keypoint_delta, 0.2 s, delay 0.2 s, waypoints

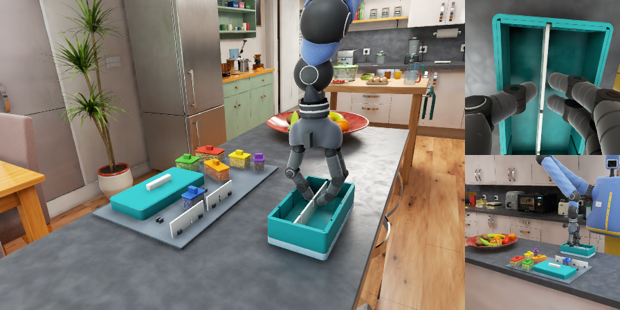R 170 328 618, 5 100 -4, 84 -6 -53, 12, tips 0 -18 177, 15 17 178, -15 17 178. Base. Camera 387, -2 34 94, 100 6 0

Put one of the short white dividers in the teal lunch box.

R501460500493500503503500497t500497499i500503500m500503500 B500501500
